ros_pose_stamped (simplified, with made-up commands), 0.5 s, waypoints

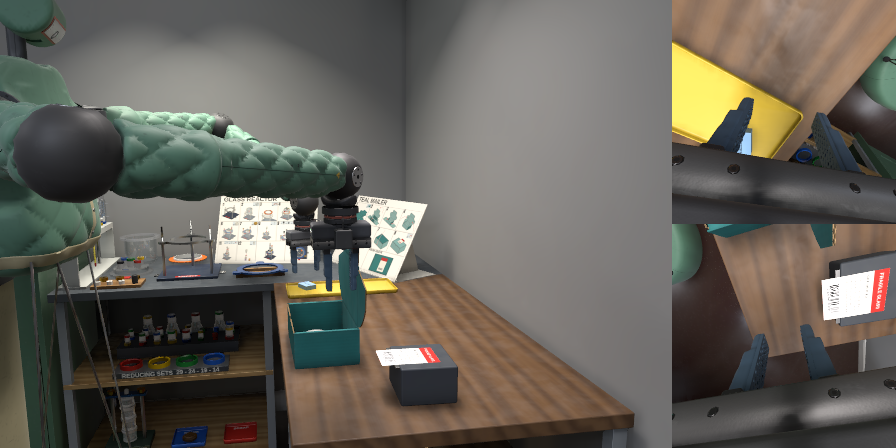R 781 -229 225, 0 0 -100, 99 16 0, 36. L 667 410 106, 0 0 -100, -89 -46 1, 63. Base. Camera 790 -1261 503, -2 99 -15, 100 1 -2
right_pose: {position: {x: 0.7814, y: -0.2290, z: 0.2248}, orientation: {x: -0.648, y: -0.761, z: 0.000, w: 0.002}}
right_gripper: {position: 0.0356}
left_pose: {position: {x: 0.6669, y: 0.4097, z: 0.1062}, orientation: {x: 0.853, y: -0.522, z: 0.000, w: 0.003}}
left_gripper: {position: 0.0634}
base: {forward: 0.0000, left: 0.0000, turn_left: 0.000}

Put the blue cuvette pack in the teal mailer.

right_pose: {position: {x: 0.7814, y: -0.2292, z: 0.2242}, orientation: {x: -0.648, y: -0.761, z: 0.000, w: 0.002}}
left_pose: {position: {x: 0.6635, y: 0.5395, z: 0.0923}, orientation: {x: 0.881, y: -0.472, z: 0.002, w: 0.000}}
